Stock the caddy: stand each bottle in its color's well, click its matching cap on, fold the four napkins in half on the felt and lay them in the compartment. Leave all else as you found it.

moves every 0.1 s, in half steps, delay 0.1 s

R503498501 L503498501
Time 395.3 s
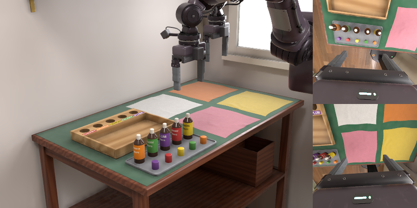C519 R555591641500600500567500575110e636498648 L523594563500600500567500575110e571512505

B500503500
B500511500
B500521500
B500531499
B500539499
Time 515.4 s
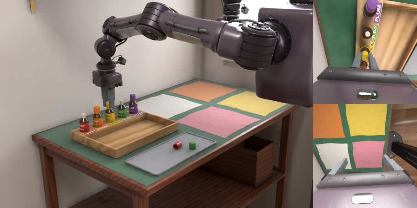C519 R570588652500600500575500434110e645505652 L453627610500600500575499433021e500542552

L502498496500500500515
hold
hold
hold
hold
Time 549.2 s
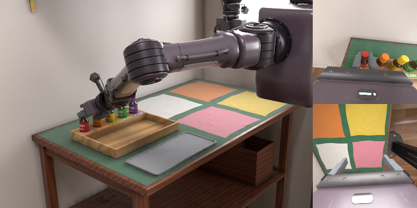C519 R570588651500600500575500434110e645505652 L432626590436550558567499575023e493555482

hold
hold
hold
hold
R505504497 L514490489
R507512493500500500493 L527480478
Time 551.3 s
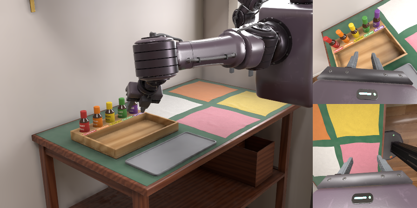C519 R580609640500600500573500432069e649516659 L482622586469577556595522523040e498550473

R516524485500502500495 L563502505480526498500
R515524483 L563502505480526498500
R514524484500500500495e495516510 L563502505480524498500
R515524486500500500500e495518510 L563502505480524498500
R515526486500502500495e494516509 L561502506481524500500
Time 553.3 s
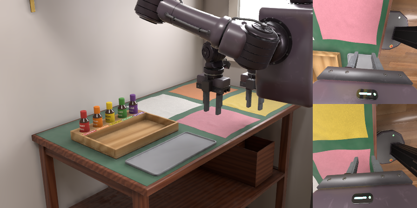C519 R591640628500600500572500430037e642538669 L549631592499600500572501430040e500530547

R501530497e497536507 L544560505
R501526497e499528506 L527558502
R501520497 L512550500502502499500e499546517
R501514497 L503538498
R501510497 L500526496
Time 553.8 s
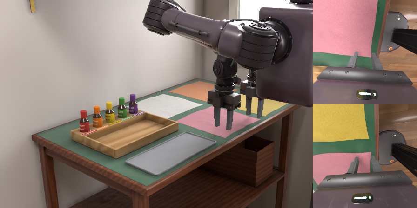C519 R591647628500600500572500430037e641545670 L556646593500600500571500430040e503541556

L499512498
R501500497
hold
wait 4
R498498497 L500500496
hold
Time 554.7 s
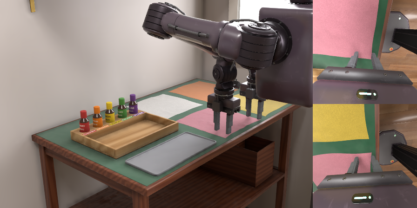C519 R591648628500600500572500430037e641545670 L556647593500600500571500430040e503542556

hold
R501498497
hold
L499500498
R501504497 L497506499
R501508497 L496510500
L498504501
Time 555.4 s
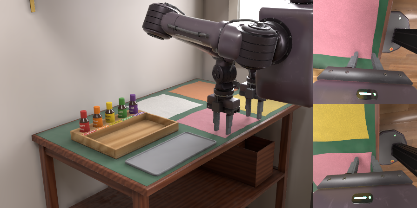C519 R591648628500600500572500430037e641545670 L555648593500600500571500429040e502543556

R499498498 L500498500
R499498498 L501498497
R501500497 L501500497
R501502497 L499502498
L499502498
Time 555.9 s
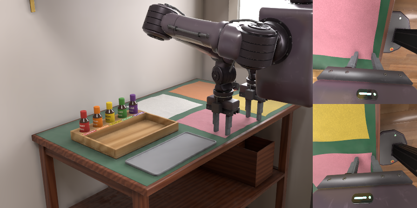C519 R591649628500600500572500430037e640546670 L555649593500600500571500430040e502543557

L501502497
R501500497
L501502497
R501500497
hold
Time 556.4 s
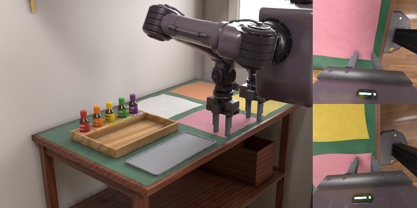C519 R591649628500600500572500430037e640546670 L555650593500600500571500430040e502544557

hold
R499500498
L501500497
R501500497 L501502497
R501502497 L501504497
hold
hold
R501502497500500500496 L501504497500500500495
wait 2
L501502497
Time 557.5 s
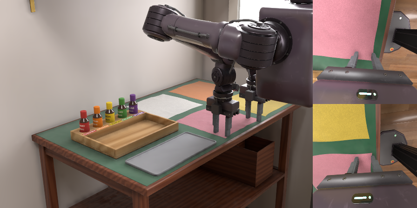C519 R591650628500600500572500430037e640546670 L555650593500600500571500430039e502544557

hold
hold
R499500498500502500494 L499504498500500500495
hold
R499502498500500500500
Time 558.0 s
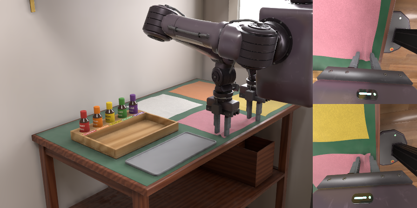C519 R591650628500600500571500430028e640546670 L555650593500600500571500430031e502544557

hold
R500502500500500500495 L499504498501500502494
hold
R501502497500500500495 L499504498500500500495
hold
R501502497500500500494 L499504498500498500494
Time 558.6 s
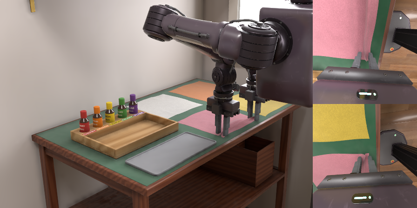C519 R591650628500600500571500430018e640546670 L555650593500600500571500429021e503544557

hold
R501502497500500500496 L498504497501500502495
hold
R502502499500500500495 L501504497500500500496
R502502499500500500495
